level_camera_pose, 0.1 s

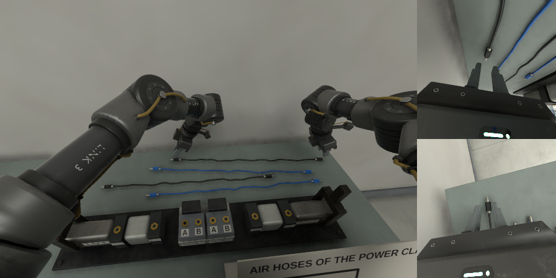R 499 551 493, 49 87 4, 9 0 -100, 25. L -140 553 491, -48 87 -2, 2 -1 -100, 25. Base. Camera 618, 0 70 72, 100 0 0
R625638373549587504509500400025 L465638373452587498502499400025 B500500500

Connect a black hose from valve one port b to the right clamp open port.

R625641373549587504509500400025 L465641373450587498502499400025
